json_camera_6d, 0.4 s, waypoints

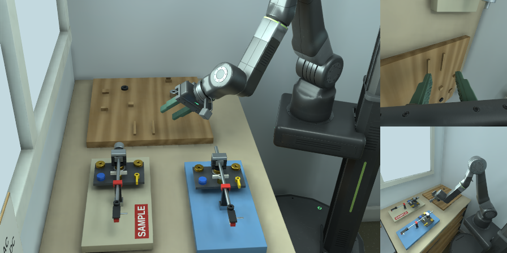R -60 -43 1430, -74 40 54, -67 -41 -61, 40. Base. Camera 888, 4 -83 -55
{"arm": {"position": [-0.060, -0.043, 1.430], "rotation": [0.023, 0.818, -0.575, -0.674, -0.412, -0.613], "gripper": 0.040}, "base": [0.000, 0.000, 0.000]}

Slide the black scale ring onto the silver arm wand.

{"arm": {"position": [-0.136, -0.106, 1.550], "rotation": [-0.002, 0.906, -0.424, -0.864, -0.216, -0.455], "gripper": 0.040}, "base": [0.000, 0.000, 0.000]}
